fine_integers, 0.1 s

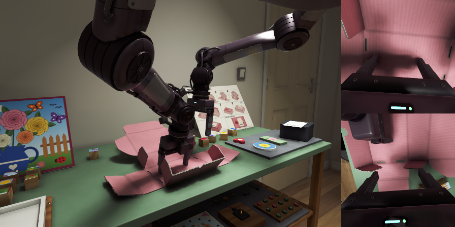R 519 -128 121, -1 11 -99, 100 6 0, 98. L 486 9 17, 26 2 -97, 6 -100 0, 95. Base. Camera -93 346 323, 85 -49 -17, -50 -86 -3
51935,-12806,12103,-20985,-22283,-1079,9785,48613,888,1672,-31049,-918,-4096,9541,0,0,0

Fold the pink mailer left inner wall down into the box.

53944,-12654,11553,-21048,-22362,-1249,10085,48710,988,431,-31021,-931,-4117,9587,-6,8,5
